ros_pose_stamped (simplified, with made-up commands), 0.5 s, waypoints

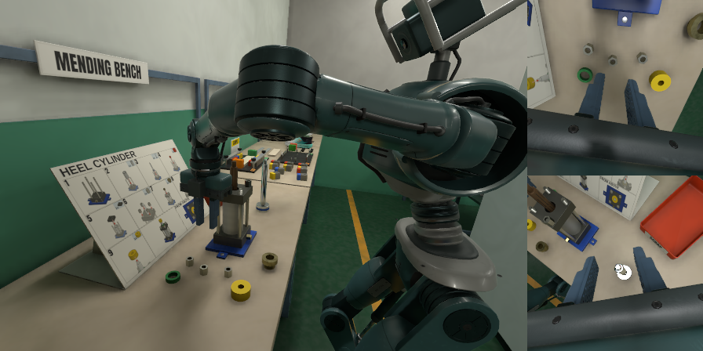R 459 -233 316, 45 45 -77, 71 -70 0, 46. L 503 176 139, 0 1 -100, -99 15 0, 27. Base. Camera 255 674 430, 22 -93 -30, -97 -24 5
right_pose: {position: {x: 0.4588, y: -0.2328, z: 0.3164}, orientation: {x: -0.869, y: -0.362, z: -0.313, w: 0.129}}
right_gripper: {position: 0.0458}
left_pose: {position: {x: 0.5029, y: 0.1761, z: 0.1395}, orientation: {x: -0.652, y: 0.758, z: 0.003, w: 0.001}}
left_gripper: {position: 0.0270}
base: {forward: 0.0000, left: 0.0000, turn_left: 0.000}

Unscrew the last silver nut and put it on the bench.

left_pose: {position: {x: 0.4831, y: 0.0951, z: 0.2610}, orientation: {x: -0.409, y: 0.913, z: 0.004, w: 0.001}}
base: {forward: -0.0001, left: 0.0000, turn_left: 0.000}
